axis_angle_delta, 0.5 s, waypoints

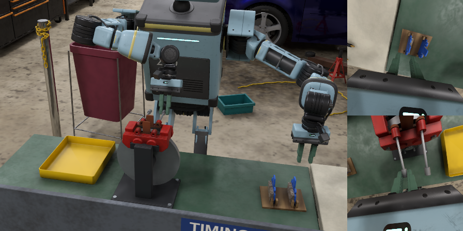R 408 2 252, 37 0 -93, 0 -100 0, 13. L 508 507 181, -1 -1 -100, 9 -100 1, 26. Base. Camera 1724 270 932, -87 -15 -46, -19 98 2

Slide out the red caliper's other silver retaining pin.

right position: -0.6 0.0 -0.1; rotation: -0.02 -1.00 0.05 0.2; gripper: 0.0
left position: 0.0 0.0 -0.1; rotation: 0.01 -1.00 0.03 0.3
base: 0.0 0.0 0.0
